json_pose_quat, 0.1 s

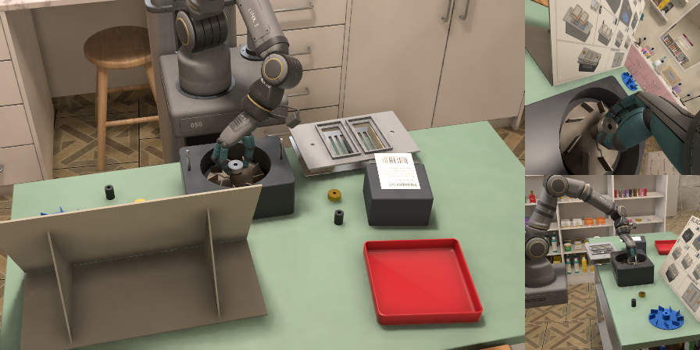R 473 0 864, 0 0 -100, 19 -98 0, 25, tips 14 20 104, 20 57 105, 5 58 105. Base. Camera 1562 -183 1748, -75 16 -64, 22 98 0
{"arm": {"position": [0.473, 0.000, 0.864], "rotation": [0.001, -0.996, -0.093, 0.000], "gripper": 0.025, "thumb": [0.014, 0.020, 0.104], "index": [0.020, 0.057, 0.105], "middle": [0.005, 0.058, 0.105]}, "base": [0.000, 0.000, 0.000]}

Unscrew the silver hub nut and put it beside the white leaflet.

{"arm": {"position": [0.472, 0.000, 0.865], "rotation": [-0.001, -0.906, -0.424, 0.002], "gripper": 0.010, "thumb": [0.015, 0.045, 0.096], "index": [0.019, 0.047, 0.103], "middle": [0.005, 0.047, 0.101]}}
